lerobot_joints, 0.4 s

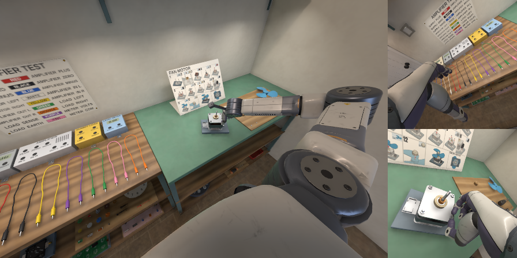R joints 87 88 -111 113 37 -61 97, 468 -517 82, 9 2 -100, 64 -77 4, 4, tips 17 33 106, 19 61 108, 6 44 68, -10 41 61, -22 40 55. L joints 96 96 -58 127 94 -90 31, 380 400 386, 0 0 -100, -100 0 0, 96, tips 15 12 123, 21 -106 124, 4 -106 125, -13 -107 122, -28 -104 102. Torso joints 701. Base. Camera 114 -47 613, 55 -40 -73, -59 -81 0
{"right_j1.pos": 86.9, "right_j2.pos": 88.3, "right_j3.pos": -110.8, "right_j4.pos": 112.5, "right_j5.pos": 37.0, "right_j6.pos": -60.8, "right_j7.pos": 97.2, "right_grip.pos": 4, "right_thumb_x.pos": 17.5, "right_thumb_y.pos": 33.0, "right_thumb_z.pos": 106.3, "right_index_x.pos": 18.9, "right_index_y.pos": 60.8, "right_index_z.pos": 108.4, "right_middle_x.pos": 6.4, "right_middle_y.pos": 43.6, "right_middle_z.pos": 68.2, "right_ring_x.pos": -9.8, "right_ring_y.pos": 40.6, "right_ring_z.pos": 60.8, "right_little_x.pos": -21.7, "right_little_y.pos": 39.8, "right_little_z.pos": 54.8, "left_j1.pos": 96.5, "left_j2.pos": 96.1, "left_j3.pos": -57.6, "left_j4.pos": 126.6, "left_j5.pos": 93.7, "left_j6.pos": -89.7, "left_j7.pos": 31.4, "left_grip.pos": 100, "left_thumb_x.pos": 15.1, "left_thumb_y.pos": 12.0, "left_thumb_z.pos": 123.1, "left_index_x.pos": 21.1, "left_index_y.pos": -105.7, "left_index_z.pos": 124.2, "left_middle_x.pos": 4.0, "left_middle_y.pos": -106.2, "left_middle_z.pos": 125.3, "left_ring_x.pos": -12.5, "left_ring_y.pos": -106.9, "left_ring_z.pos": 121.5, "left_little_x.pos": -28.1, "left_little_y.pos": -104.4, "left_little_z.pos": 102.2, "t1.pos": 701.4, "forward.pos": 0.0, "left.pos": 0.0, "turn_left.pos": 0.0}

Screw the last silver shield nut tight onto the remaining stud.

{"right_j1.pos": 84.2, "right_j2.pos": 94.3, "right_j3.pos": -109.1, "right_j4.pos": 109.6, "right_j5.pos": 42.6, "right_j6.pos": -36.1, "right_j7.pos": 64.6, "right_grip.pos": 4, "right_thumb_x.pos": 17.4, "right_thumb_y.pos": 33.3, "right_thumb_z.pos": 105.9, "right_index_x.pos": 17.9, "right_index_y.pos": 60.8, "right_index_z.pos": 108.4, "right_middle_x.pos": 6.4, "right_middle_y.pos": 43.5, "right_middle_z.pos": 73.0, "right_ring_x.pos": -9.8, "right_ring_y.pos": 40.5, "right_ring_z.pos": 64.1, "right_little_x.pos": -21.8, "right_little_y.pos": 39.5, "right_little_z.pos": 57.8, "left_j1.pos": 96.5, "left_j2.pos": 96.1, "left_j3.pos": -57.7, "left_j4.pos": 126.6, "left_j5.pos": 93.7, "left_j6.pos": -89.7, "left_j7.pos": 31.4, "left_grip.pos": 100, "left_thumb_x.pos": 15.1, "left_thumb_y.pos": 12.0, "left_thumb_z.pos": 123.1, "left_index_x.pos": 21.1, "left_index_y.pos": -105.7, "left_index_z.pos": 124.2, "left_middle_x.pos": 4.0, "left_middle_y.pos": -106.2, "left_middle_z.pos": 125.3, "left_ring_x.pos": -12.5, "left_ring_y.pos": -106.9, "left_ring_z.pos": 121.5, "left_little_x.pos": -28.1, "left_little_y.pos": -104.4, "left_little_z.pos": 102.2, "t1.pos": 701.4, "forward.pos": -0.1, "left.pos": -0.1, "turn_left.pos": 0.0}
